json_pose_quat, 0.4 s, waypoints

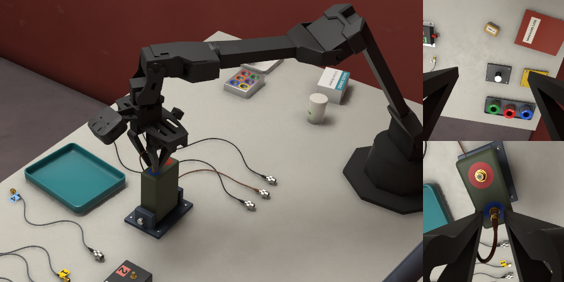R 424 -104 954, -1 0 -100, -93 36 1, 19. L 397 470 1119, -3 -7 -100, 1 100 -7, 66. Camera -73 715 1734, 34 -72 -60, -88 -47 6
{"right": {"position": [0.424, -0.104, 0.954], "rotation": [0.004, 0.566, -0.824, -0.004], "gripper": 0.019}, "left": {"position": [0.397, 0.470, 1.119], "rotation": [0.017, -0.005, -0.999, 0.034], "gripper": 0.066}}

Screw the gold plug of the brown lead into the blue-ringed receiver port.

{"right": {"position": [0.420, -0.104, 0.954], "rotation": [0.008, 0.828, -0.560, -0.010], "gripper": 0.000}, "left": {"rotation": [0.017, -0.006, -0.999, 0.033]}}
